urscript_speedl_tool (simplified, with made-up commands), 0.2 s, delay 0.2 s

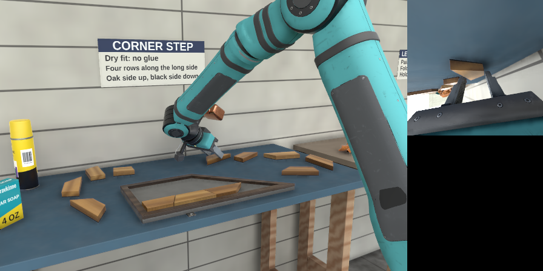R 33 299 1127, 52 62 59, -75 0 66, 45. Camera 325, 0 20 98, 100 1 0

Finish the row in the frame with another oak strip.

speedl(in_tool([-0.016, -0.001, -0.015, 0.00, 0.00, 0.00]), a=5)
rq_move(186)
